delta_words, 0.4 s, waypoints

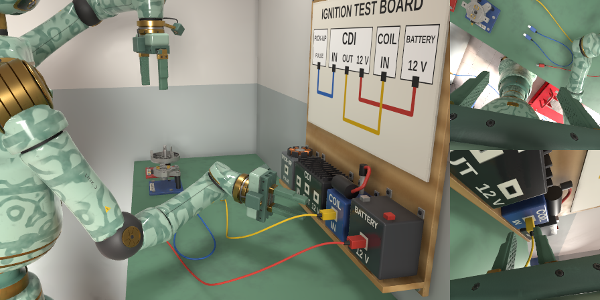R 160 358 831, 84 11 -54, 5 -99 -12, 28. L -182 115 1073, 0 100 0, 51 0 -86, 110. Base. Camera 1291, 0 26 96, 100 1 0

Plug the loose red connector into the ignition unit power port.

R left 41 away 25 tipaway 12 ccw 22 tipleft 6 L tipaway 0 B500500500
